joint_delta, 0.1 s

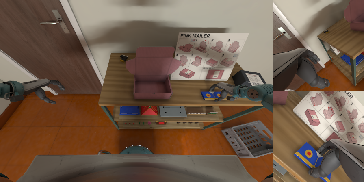R joints 11 72 -18 91 65 -37 11, 480 -506 774, 0 0 -100, 100 0 0, 55, tips 15 12 124, 21 81 125, 4 82 125. L joints -23 66 31 119 75 -57 13, 416 412 881, -2 -21 -98, -100 9 0, 68, tips 15 -5 124, 21 -89 125, 4 -89 125. Torso joints 258. Base. Head 0 56. Camera 159 0 1300, 56 0 -83, 0 -100 0

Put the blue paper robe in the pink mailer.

R493520510522503493519485t501517498i500489499m500494499 L499499501500500500499501t500500500i500500500m500500500 B500500500 E500500
